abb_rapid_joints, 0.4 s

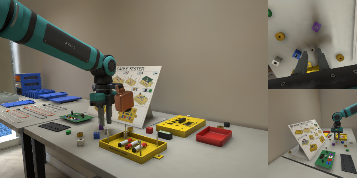R joints -21 -6 116 0 71 101, 540 185 51, 0 0 -100, 99 17 0, 25. Camera 160 -493 281, 61 78 -13, 79 -62 -3
MoveAbsJ [-21.2,-6.3,115.7,-0.1,70.6,101.4], vmax, fine, tool0;
g_MoveTo 25.0;

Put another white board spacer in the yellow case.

MoveAbsJ [-21.2,-5.9,117.7,0.0,67.8,101.4], vmax, fine, tool0;
